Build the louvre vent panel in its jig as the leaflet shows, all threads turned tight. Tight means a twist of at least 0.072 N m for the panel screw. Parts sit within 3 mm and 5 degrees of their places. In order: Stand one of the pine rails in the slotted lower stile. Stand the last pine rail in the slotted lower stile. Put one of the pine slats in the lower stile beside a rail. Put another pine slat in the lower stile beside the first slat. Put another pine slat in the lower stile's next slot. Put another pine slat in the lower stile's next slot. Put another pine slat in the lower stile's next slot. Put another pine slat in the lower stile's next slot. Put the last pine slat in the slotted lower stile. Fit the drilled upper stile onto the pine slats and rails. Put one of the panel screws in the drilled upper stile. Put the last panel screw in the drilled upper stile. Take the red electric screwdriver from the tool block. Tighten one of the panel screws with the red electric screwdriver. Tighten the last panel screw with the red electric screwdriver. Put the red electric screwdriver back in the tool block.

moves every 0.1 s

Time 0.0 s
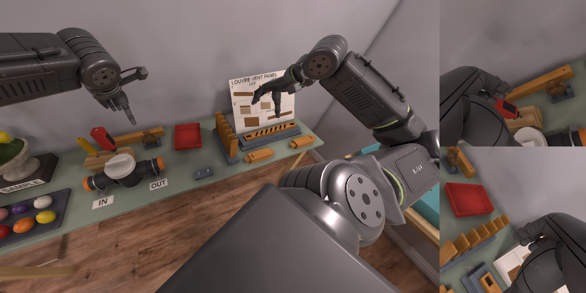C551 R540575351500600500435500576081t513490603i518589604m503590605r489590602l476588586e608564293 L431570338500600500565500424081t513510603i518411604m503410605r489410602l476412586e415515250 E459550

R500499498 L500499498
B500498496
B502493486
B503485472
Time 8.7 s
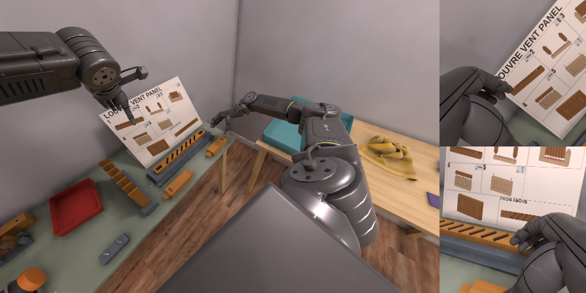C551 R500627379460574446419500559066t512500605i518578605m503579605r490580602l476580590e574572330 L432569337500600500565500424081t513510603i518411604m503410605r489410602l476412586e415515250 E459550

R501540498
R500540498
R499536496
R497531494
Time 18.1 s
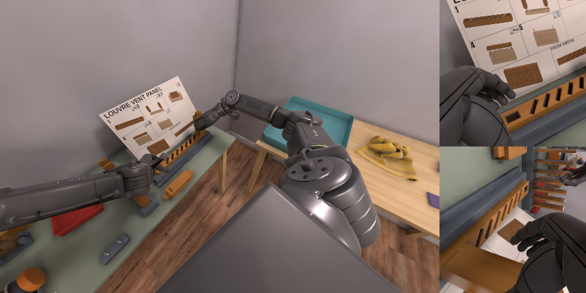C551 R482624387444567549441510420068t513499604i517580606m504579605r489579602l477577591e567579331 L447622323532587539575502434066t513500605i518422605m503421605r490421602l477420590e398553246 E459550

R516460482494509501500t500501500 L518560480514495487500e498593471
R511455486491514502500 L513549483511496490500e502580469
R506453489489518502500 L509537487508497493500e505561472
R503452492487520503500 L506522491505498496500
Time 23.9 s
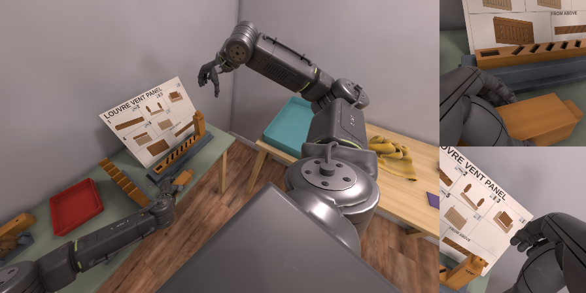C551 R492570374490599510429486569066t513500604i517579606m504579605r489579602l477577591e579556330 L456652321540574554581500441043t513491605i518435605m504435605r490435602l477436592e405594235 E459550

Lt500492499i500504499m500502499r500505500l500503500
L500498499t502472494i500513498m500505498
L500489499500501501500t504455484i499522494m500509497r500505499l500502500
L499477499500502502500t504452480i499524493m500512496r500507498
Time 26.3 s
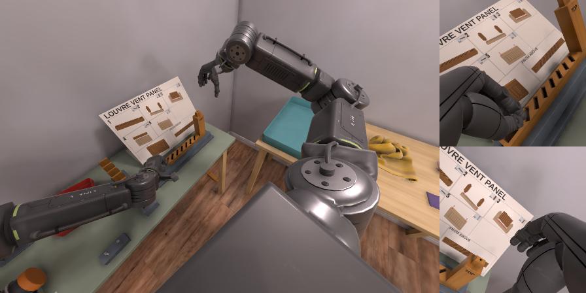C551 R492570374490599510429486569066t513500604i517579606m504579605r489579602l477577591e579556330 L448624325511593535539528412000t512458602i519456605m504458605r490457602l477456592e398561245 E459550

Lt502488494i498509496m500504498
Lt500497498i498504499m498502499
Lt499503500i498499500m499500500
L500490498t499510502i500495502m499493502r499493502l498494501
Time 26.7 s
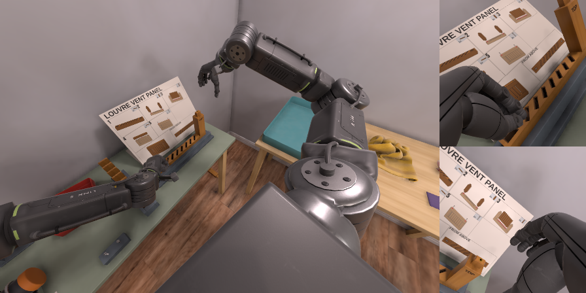C551 R492570374490599510429486569066t513500604i517579606m504579605r489579602l477577591e579556330 L448624325511593535539528412000t512460602i519455606m504458605r490458602l477456592e398561245 E459550

L500479498t499525503i501481502m499480503r499478503l498484503
L499467498t499538502i502470501m499470502r499469501l499469499e496476498
L498458498t500534500i500472499m500472499r500470498
L495449496499499500500i498481498r501482497l501483497
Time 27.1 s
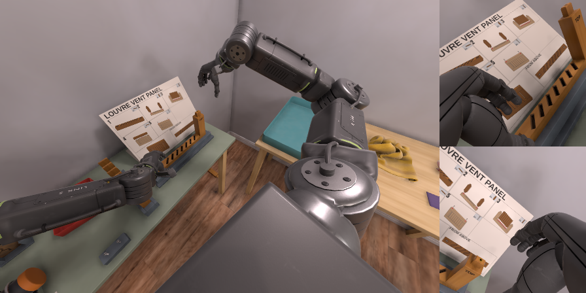C551 R492570374490599510429486569066t513500604i517579606m504579605r489579602l477577591e579556330 L448616324511593535539528412050t511492605i521428608m503431607r489429604l475430593e397555244 E459550

L492440495497498500500t501509499i498492498m500490498l502492498e495455491
L486434492496496501500e494447485
L480432488494495501500t501500500i499500499m501498499r500499500l501497499e495445480
L469439482491492501500e493450473
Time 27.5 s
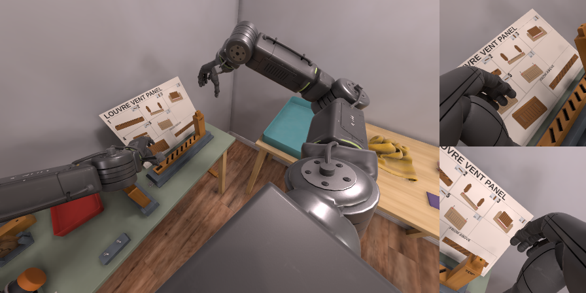C551 R492570374490599510429486569066t513500604i517579606m504579605r489579602l477577591e579556330 L444597323509594532542525413067t512501604i518421606m503421605r489421602l477422591e395540240 E459550

L457449477488490502500e492456467
L446466472485488502500e490466464
L439480469483486502500e490476465
L438491468483485502500e491485468
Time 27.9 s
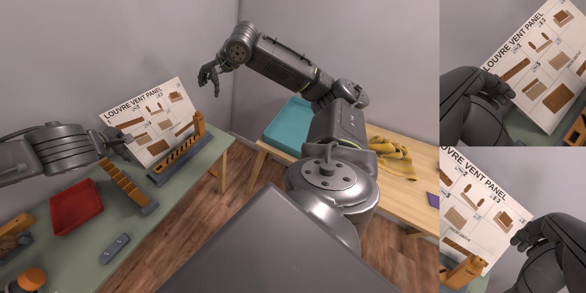C551 R492570374490599510429486569066t513500604i517579606m504579605r489579602l477577591e579556330 L429585315504598519552514416067t513500604i518421605m504421605r489421602l476420590e391529229 E459550

L441497470483486502500e492491473
L450499474486488502500e494494479
L461500480489491502500e498492486
L475500486493494501500e500492491
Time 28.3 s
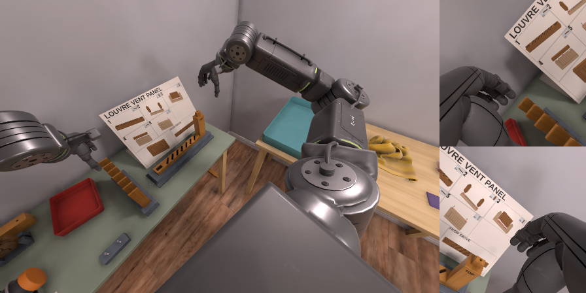C551 R492570374490599510429486569066t513500604i517579606m504579605r489579602l477577591e580556330 L413584307501600504563502422067t513500604i518421605m504421605r489421602l476420590e389526221 E459550

hold
L495499496498498500500
hold
hold
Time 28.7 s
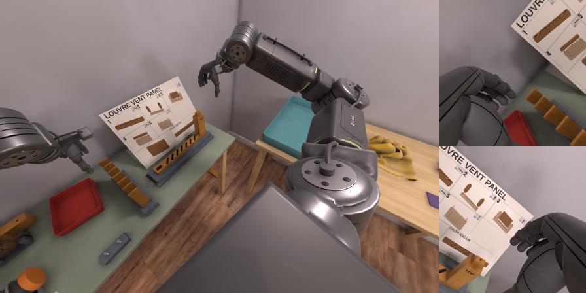C551 R492570374490599510429486569066t513500604i517579606m504579605r489579602l477577591e579556330 L409584305500600500565500424067t513500604i518421605m504421605r489421602l476420590e390524220 E459550

hold
hold
B500500497
B499499491
L500500498 B498498483
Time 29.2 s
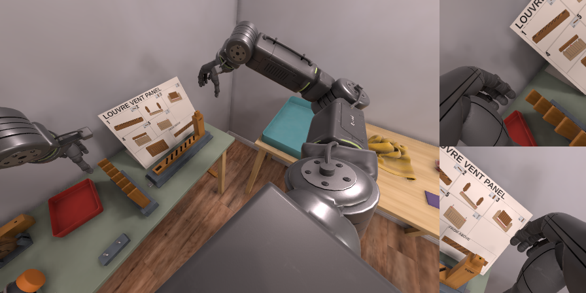C551 R492570374490599510429486569066t513500604i517579606m504579605r489579602l477577591e580556330 L409584305500600500565500424067t513500604i518421605m504421605r489421602l476420590e390524221 E459550

B497498475
B497497467
B496496460
B495496453
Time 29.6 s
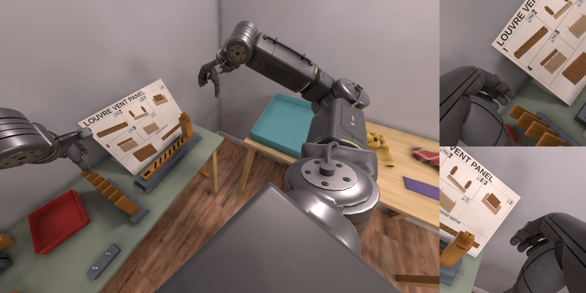C551 R492570374490599510429486569066t513500604i517579606m504579605r489579602l477577591e580556330 L409584305500600500565500424067t513500604i518421605m504421605r489421602l476420590e390524220 E459550

B494496447
B494495441
B493494435
B493494430
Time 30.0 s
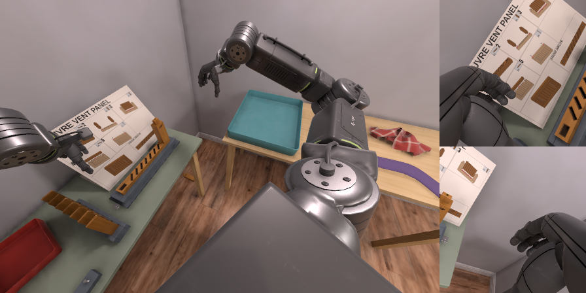C551 R492570374490599510429486569066t513500604i517579606m504579605r489579602l477577591e580556330 L409584305500600500565500424067t513500604i518421605m504421605r489421602l476420590e390524220 E459550

B492494426
B492493423
B491493420
B491493418
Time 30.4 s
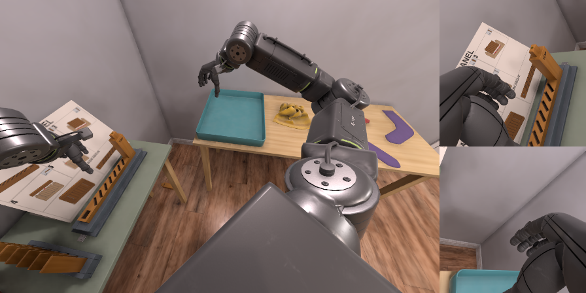C551 R492570374490599510429486569066t513500604i517579606m504579605r489579602l477577591e580556330 L409584305500600500565500424067t513500604i518421605m504421605r489421602l476420590e390524220 E459550

B491493416
B491493415
B491493415
B491493417
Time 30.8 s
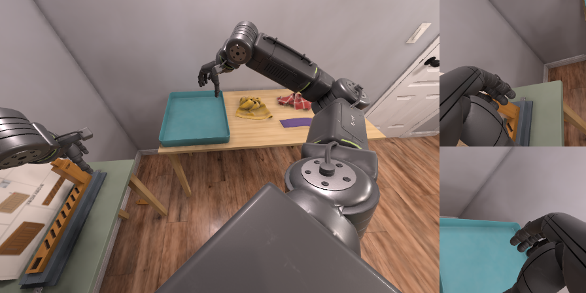C551 R492570374490599510429486569066t513500604i517579606m504579605r489579602l477577591e579556330 L409584305500600500565500424067t513500604i518421605m504421605r489421602l476420590e390524220 E459550

B491493418
B492493420
L500499498 B492493424
B492493428
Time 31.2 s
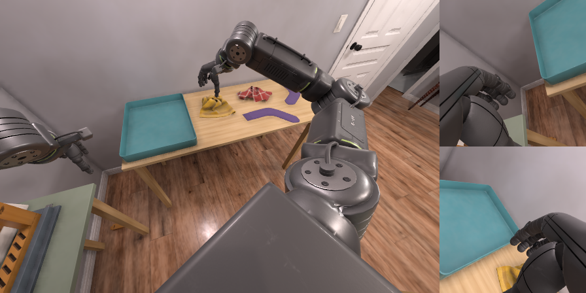C551 R492570374490599510429486569066t513500604i517579606m504579605r489579602l477577591e579556330 L409584305500600500565500424067t513500604i518421605m504421605r489421602l476420590e389524220 E459550

B493494432
B493495436
B494495442
B495495448
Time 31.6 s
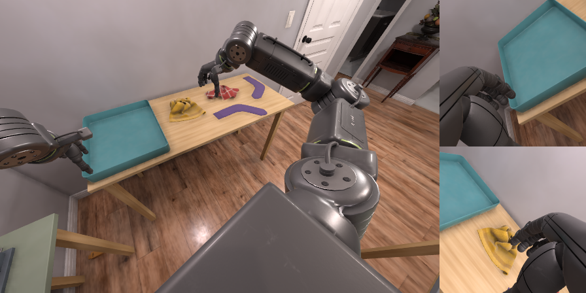C551 R492570374490599510429486569066t513500604i517579606m504579605r489579602l477577591e579556330 L409584305500600500565500424067t513500604i518421605m504421605r489421602l476420590e389524220 E459550

B495496455
B496497462
B497497470
B498498477
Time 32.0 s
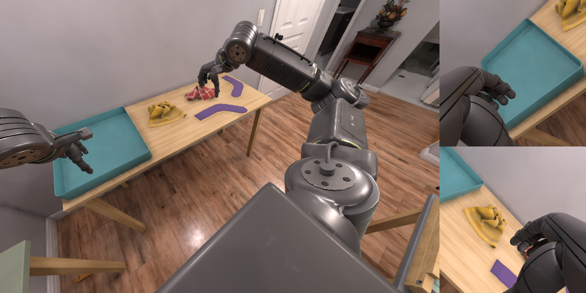C551 R492570374490599510429486569066t513500604i517579606m504579605r489579602l477577591e579556330 L409584305500600500565500424067t513500604i518421605m504421605r489421602l476420590e389524220 E459550

B498499485
B499500492
hold
hold
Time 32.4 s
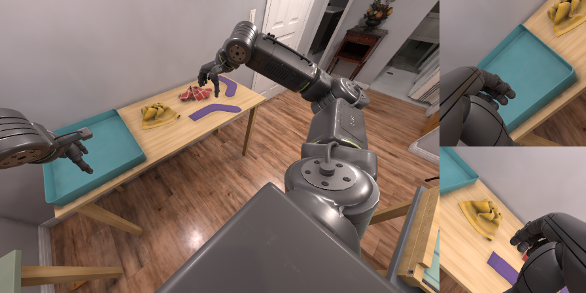C551 R492570374490599510429486569066t513500604i517579606m504579605r489579602l477577591e579556330 L409584305500600500565500424067t513500604i518421605m504421605r489421602l476420590e389524220 E459550

hold
hold
hold
hold
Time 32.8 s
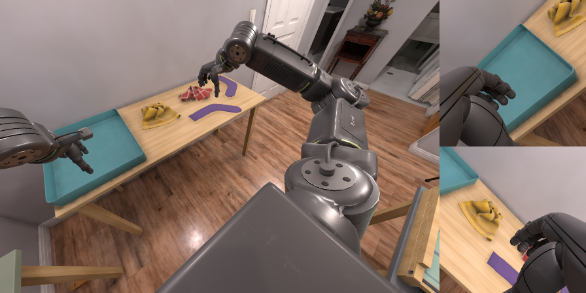C551 R492570374490599510429486569066t513500604i517579606m504579605r489579602l477577591e579556330 L409584305500600500565500424067t513500604i518421605m504421605r489421602l476420590e390524220 E459550

hold
E503499
E519496
E547491
E580485
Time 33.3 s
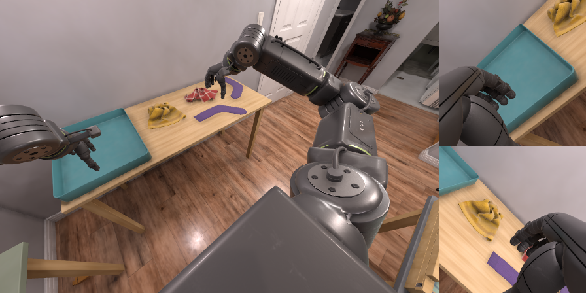C550 R502570374491599510434486574066t513500604i517579606m504579605r489579602l477577591e586556324 L415584311500600500560500420067t513500604i518421605m504421605r489421602l476420590e389524228 E463549

E611479
E634474
E649471
E653471
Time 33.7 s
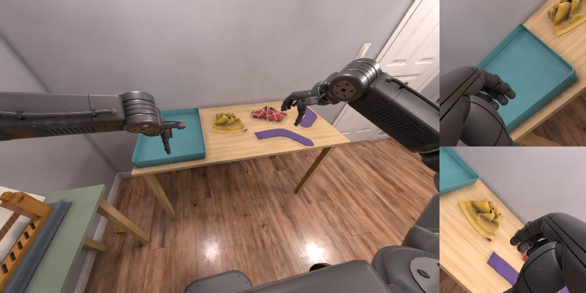C544 R574572353497599513480486597066t513500604i517579606m504579605r489579602l477577591e623559268 L467586341500600500512500401067t513500604i518421605m504421605r489421602l476420590e404527282 E493544

E646472
E628475
E601480
E566487
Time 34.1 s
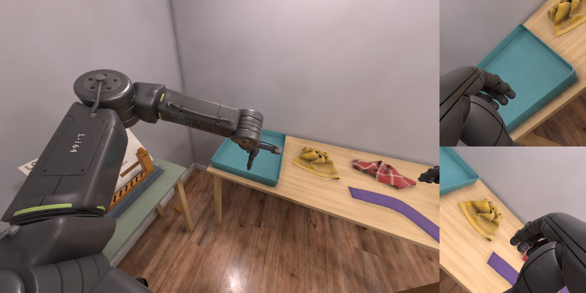C538 R631575291505599513536486592066t513500604i517579606m504579605r489579602l477577591e625561194 L535589340500600500456500410067t513500604i518421605m504421605r489421602l476420590e450529325 E526537

hold
hold
hold
hold
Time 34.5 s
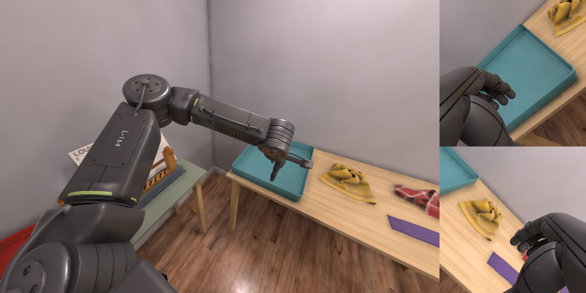C536 R637576275507599512547486587066t513500604i517579606m504579605r489579602l477577591e620562179 L548590335500600500445500416067t513500604i518421605m504421605r489421602l476420590e462530330 E533536

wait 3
R498500500
R498503500e500504502 L499503500e501504500
R498506499e500508502 L499507500e501508500
R499511499e500513502 L498512499e501513500
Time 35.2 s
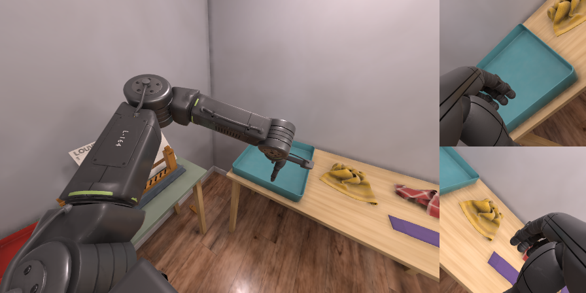C536 R637576275507599512547486587066t513500604i517579606m504579605r489579602l477577591e620561179 L549590335500600500445500416067t513500604i518421605m504421605r489421602l476420590e462529330 E533536

R499515499e500518502 L498516499e500517500
R499520500e501522502 L498520499e500522500
R498524500e501526502 L499524500e501526500
R498528500e500529501 L499529500e501530501
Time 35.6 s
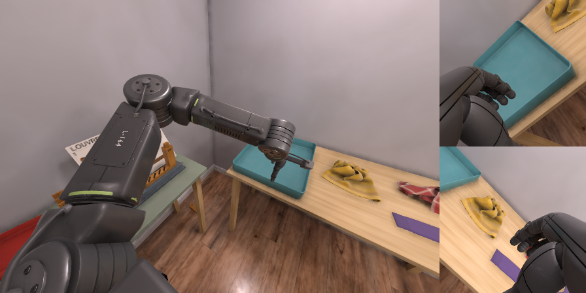C536 R637576275507599512547486587066t513500604i517579606m504579605r489579602l477577591e620561179 L548590335500600500445500416067t513500604i518421605m504421605r489421602l476420590e462529330 E533536

R498532499e500530500 L499533500e502531501
R499534499e500530500 L498534499e501532501
R499533499e500531500 L498533499e501532501
R499530500e500530501 L498530499e501531501
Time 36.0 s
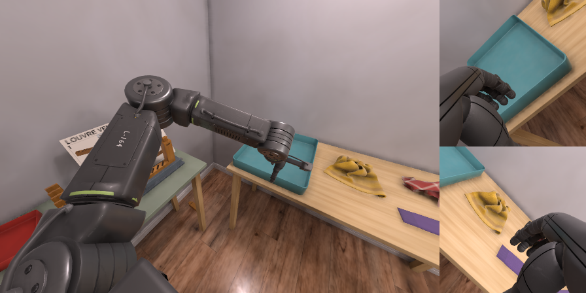C536 R637577275507599512547486587066t513500604i517579606m504579605r489579602l477577591e620561178 L548591335500600500445500416067t513500604i518421605m504421605r489421602l476420590e462529330 E533536

R499526500e500528502 L499527500e501528500
R498527500e500528502 L499528500e501529500
R498528499e500530501 L499529500e501530500
R498529499e500531501 L499529499e501531500
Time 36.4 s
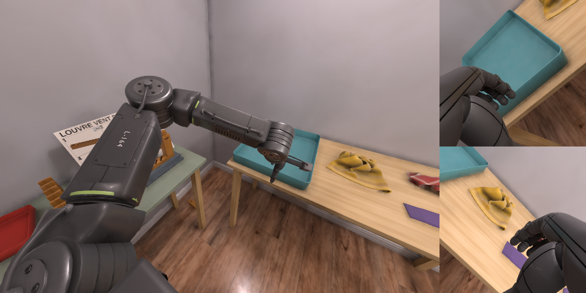C536 R637577275507599512547486587066t513500604i517579606m504579605r489579602l477577591e620561178 L548591335500600500445500416067t513500604i518421605m504421605r489421602l476420590e462529331 E533536

R499530499e500531501 L499530499e501531500
R499528500e501531502 L498528499e500531500
R499529500e501532502 L498529500e500531500
R499529500e501532502 L498530500e500531500
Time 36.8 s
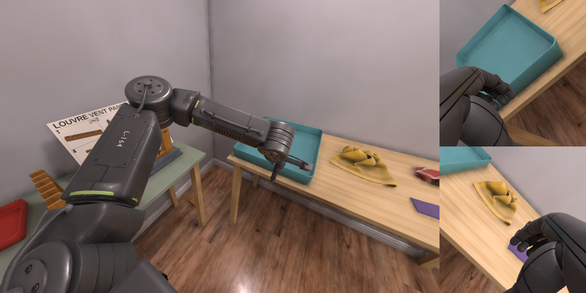C536 R637577275507599512547486587066t513500604i517579606m504579605r489579602l477577591e620560178 L548591335500600500445500416067t513500604i518421605m504421605r489421602l476420590e462529331 E533536

R499531500e500532501 L499531500e501532500
R499531499e500532501 L499532500e501532501
R498528499e500530501 L499528499e501530500
R498528499e500530501 L499529499e501530500
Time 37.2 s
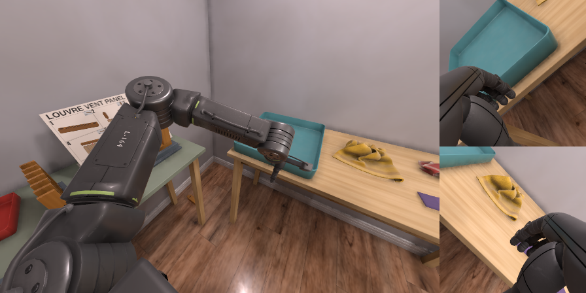C536 R637577275507599512547486587066t513500604i517579606m504579605r489579602l477577591e620561178 L548591335500600500445500416067t513500604i518421605m504421605r489421602l476420590e462529331 E533536

R498529500e500531502 L498529499e501531500
R499529500e500531502 L499529500e501531500
R499530500e500531502 L499530500e501531500
R499530500e500531501 L499531500e501531500
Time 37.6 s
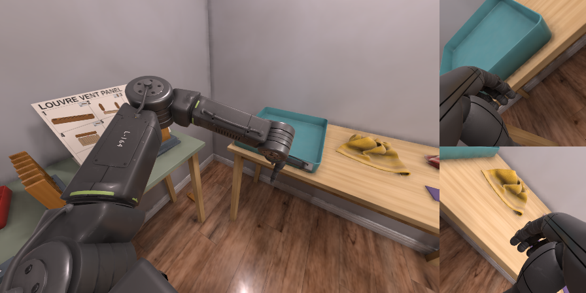C536 R638577275507599512547486587066t513500604i517579606m504579605r489579602l477577591e620561178 L549591335500600500445500416067t513500604i518421605m504421605r489421602l476420590e462529331 E533536

R499529499e500531502 L499529500e500531500
R499528499e500532502 L498529500e500531500
R499528499e500531502 L499528500e500531500
R498530500e500531501 L499531499e501531500
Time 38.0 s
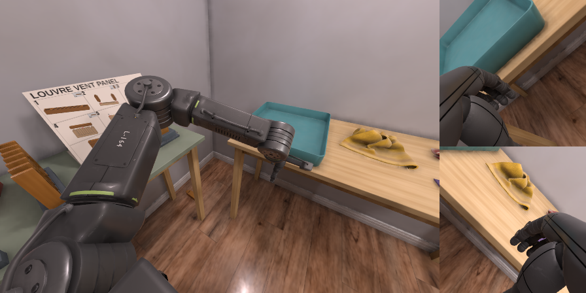C536 R638577275507599512547486587066t513500604i517579606m504579605r489579602l477577591e620561178 L548591335500600500445500416067t513500604i518421605m504421605r489421602l476420590e462529331 E533536

R498530500e500531502 L499530499e501531500
R499530500e500531501 L499531499e501531500
R499530500e500532501 L499530500e500531500
R499531500e500532501 L499531500e500532501
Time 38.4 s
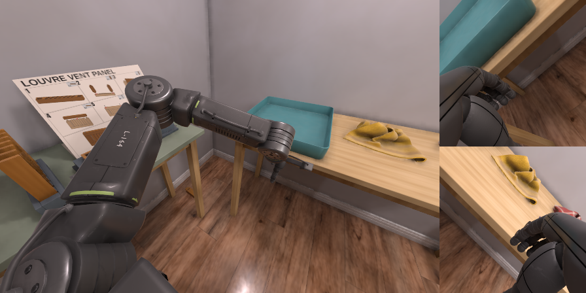C536 R638577275507599512547486587066t513500604i517579606m504579605r489579602l477577591e620560178 L549591335500600500445500416067t513500604i518421605m504421605r489421602l476420590e462529331 E533536

R499528500e500530501 L499528500e500530500
R499529500e500530501 L499529500e500530500
R499529499e500531501 L498530500e500531500
R499529499e500532501 L498530500e500531500
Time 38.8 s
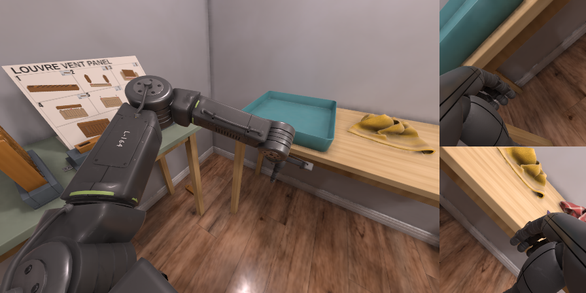C536 R638577275507599512547486587066t513500604i517579606m504579605r489579602l477577591e620560178 L548591335500600500445500416067t513500604i518421605m504421605r489421602l476420590e462529331 E533536

R499527499e501531502 L499528499e500530500
R498524500e501531503 L499524499e500528499
R498519500e501526503 L499519499e500524499
R499515500e501520503 L499515500e499519500
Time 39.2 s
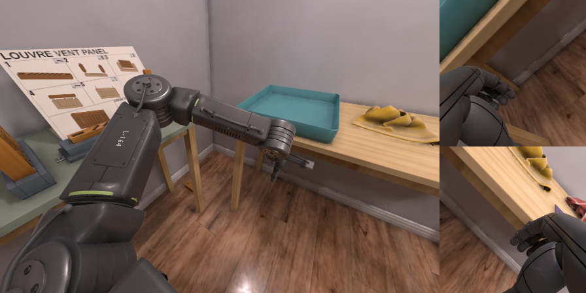C536 R637576275507599512547486587066t513500604i517579606m504579605r489579602l477577591e620561179 L548590335500600500445500416067t513500604i518421605m504421605r489421602l476420590e462529330 E533536

R499510500e501512503 L499510500
Re500507500
hold
hold
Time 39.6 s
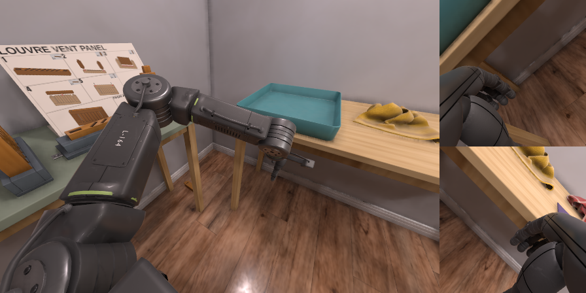C536 R638575275507599512547486587066t513500604i517579606m504579605r489579602l477577591e620562179 L549589335500600500445500416067t513500604i518421605m504421605r489421602l476420590e462530330 E533536

hold
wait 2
R499500499 L499501500
R499503499e500505501 L499503500e501504500
R499506500e500508501 L499507500e501507500
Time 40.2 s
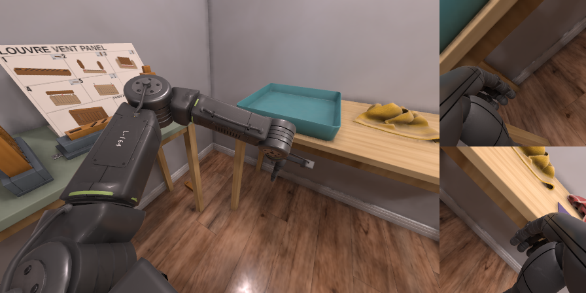C536 R638576275507599512547486587066t513500604i517579606m504579605r489579602l477577591e620561179 L549590335500600500445500416067t513500604i518421605m504421605r489421602l476420590e462530330 E533536

R499511500e500513502 L499511500e500512500
R499515500e500517502 L499515500e500517500
R499520500e500522501 L499520500e500521500
R499524500e500525501 L499524500e501525500
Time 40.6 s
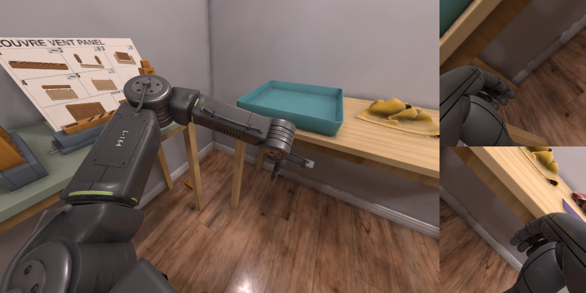C536 R638576275507599512547486587066t513500604i517579606m504579605r489579602l477577591e620561179 L548590335500600500445500416067t513500604i518421605m504421605r489421602l476420590e462529330 E533536

R499528500e500528500 L499529500e501528501
R499531499e500528499 L499532499e501530501
R499532499e500529499 L499533499e501531501
R499532499e500530500 L499532499e501531501
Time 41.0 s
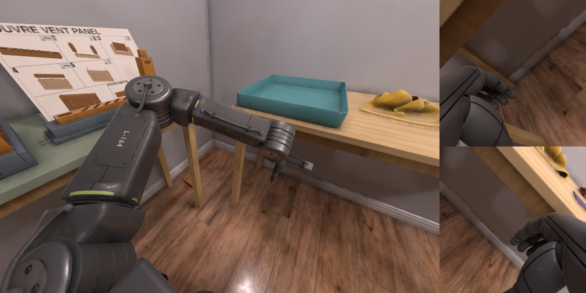C536 R638577275507599512547486587066t513500604i517579606m504579605r489579602l477577591e620561179 L548591335500600500445500416067t513500604i518421605m504421605r489421602l476420590e462529331 E533536

R499529500e500529501 L499529500e501530501
R499526500e500527501 L499526500e501528500
R499526500e500528501 L499526500e500528500
R499526500e500528501 L499527499e500529500
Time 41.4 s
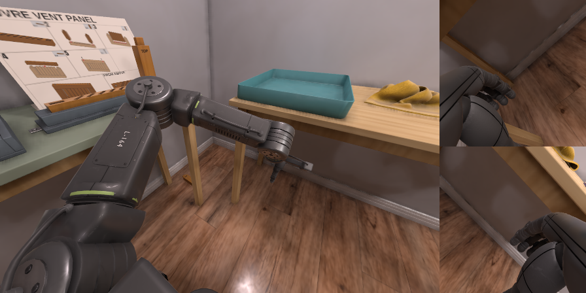C536 R638577275507599512547486587066t513500604i517579606m504579605r489579602l477577591e620561179 L548591335500600500445500416067t513500604i518421605m504421605r489421602l476420590e462529331 E533536

R499528500e500530501 L499529499e501530500
R499529500e500530501 L499530500e501530500
R499528500e500530501 L499529500e501529500
R499527499e500529501 L499527500e501528500
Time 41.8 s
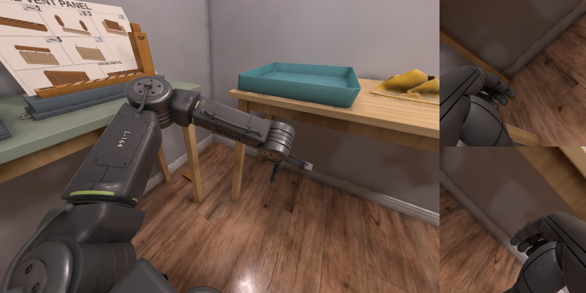C536 R638577275507599512547486587066t513500604i517579606m504579605r489579602l477577591e620561179 L548591335500600500445500416067t513500604i518421605m504421605r489421602l476420590e462529331 E533536

R499526499e500528501 L499526500e501528500
R499526500e500528501 L499526500e500528500
R499528500e500528501 L499528500e501529500
R499528500e500529501 L500528500e501529500
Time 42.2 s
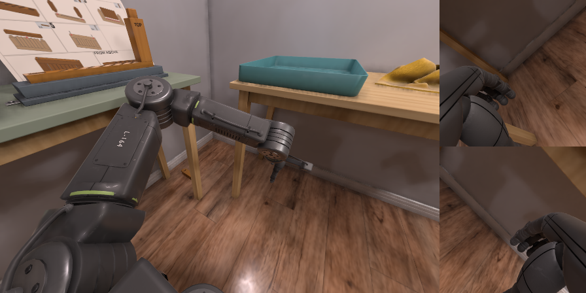C536 R638577275507599512547486587066t513500604i517579606m504579605r489579602l477577591e620561179 L548591335500600500445500416067t513500604i518421605m504421605r489421602l476420590e462529331 E533536

R499528500e500529501 L500528499e501529500
R499527500e500529501 L500527499e501529500
R499528500e500529501 L499529499e500530500
R500528499e500530501 L499528500e500530500
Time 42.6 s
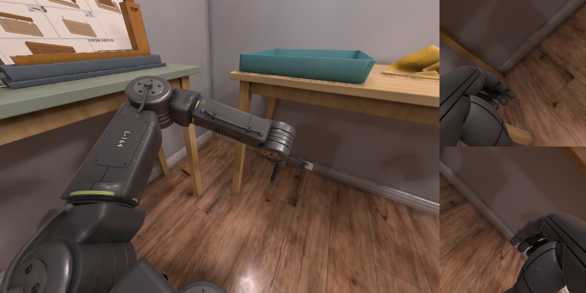C536 R637577275507599512547486587066t513500604i517579606m504579605r489579602l477577591e620561179 L549591335500600500445500416067t513500604i518421605m504421605r489421602l476420590e463529331 E533536

R500529499e500531501 L499530500e500531500
R500529499e500531501 L499530500e500531500
R499530500e500531501 L499531500e500532500
R499530500e500532501 L499531500e500532500
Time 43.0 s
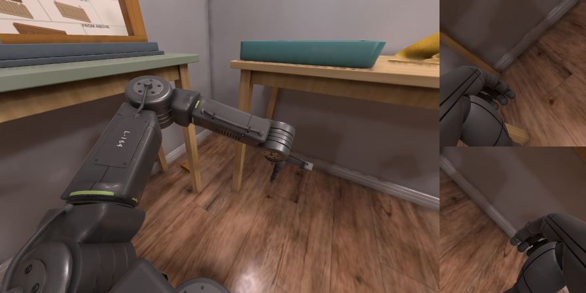C536 R638577275507599512547486587066t513500604i517579606m504579605r489579602l477577591e620561179 L549591335500600500445500416067t513500604i518421605m504421605r489421602l476420590e462529331 E533536

R499530500e500532501 L499530500e500532500
R499531500e500532501 L500531500e501532500
R499530500e500532501 L500530500e501531500
R499530500e500531501 L500531500e501531500
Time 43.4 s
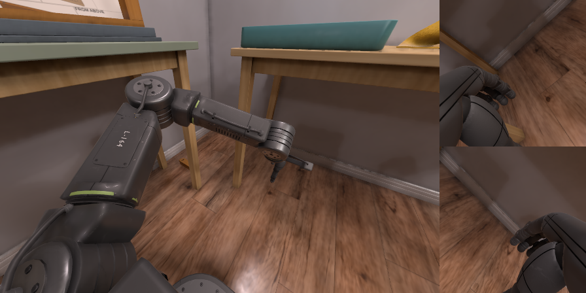C536 R638577275507599512547486587066t513500604i517579606m504579605r489579602l477577591e620561179 L549591335500600500445500416067t513500604i518421605m504421605r489421602l476420590e462529331 E533536

R499530500e500531501 L499530500e500531500
R499529500e500532501 L499530500e500531500
R500529500e500531501 L499529499e500531500
R500530500e500531501 L499530499e500531501
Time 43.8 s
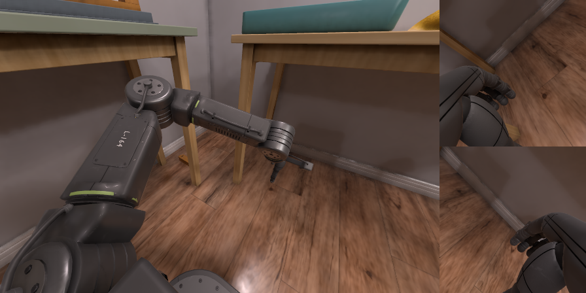C536 R638577275507599512547486587066t513500604i517579606m504579605r489579602l477577591e620561179 L549591335500600500445500416067t513500604i518421605m504421605r489421602l476420590e462529331 E533536

R500528500e500529500 L499528500e500529501
R499526500e500527500 L500526500e501527500
R499525499e500527501 L500525500e500527500
R499523499e500528502 L500524500e500526499
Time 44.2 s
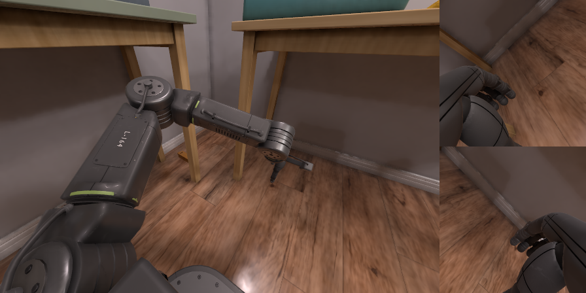C536 R638577275507599512547486587066t513500604i517579606m504579605r489579602l477577591e620561179 L549591335500600500445500416067t513500604i518421605m504421605r489421602l476420590e463529331 E533536

R499520500e501528503 L499521500e499525499
R499516500e501522503 L499517500e499520499
R499512500e501516502 L499512500e500515500
hold
